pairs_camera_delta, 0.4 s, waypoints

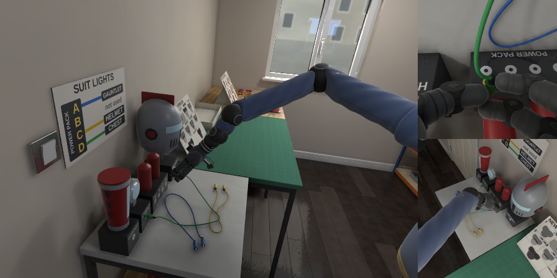R -142 152 1108, -69 64 35, -20 30 -93, 0, tips 0 -11 159, 15 17 162, -15 1 157. Base. Camera 707, 8 -91 -41

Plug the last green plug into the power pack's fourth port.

position x=-2 y=-4 z=+1 rotation rx=+0.3 ry=-0.7 rz=-0.8 thumb thumb_x=+0 thumb_y=+8 thumb_z=-5 index index_x=+0 index_y=-13 index_z=-7 middle middle_x=+0 middle_y=-1 middle_z=-1 | base forward=+0 left=+0 turn_left=+0.0
